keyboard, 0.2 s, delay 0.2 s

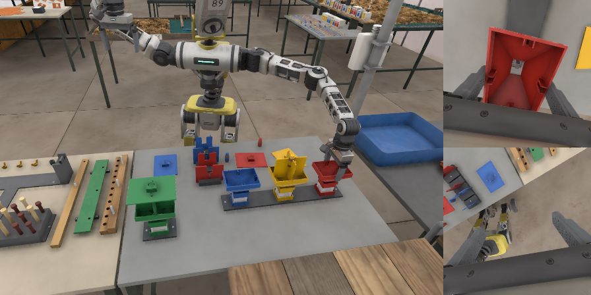R -379 334 1047, 0 100 0, -99 0 12, 110. L 469 719 792, 0 100 0, -16 0 99, 89. Base. Camera 1651, 2 61 79, 100 -3 0

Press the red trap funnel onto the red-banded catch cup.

L> z21
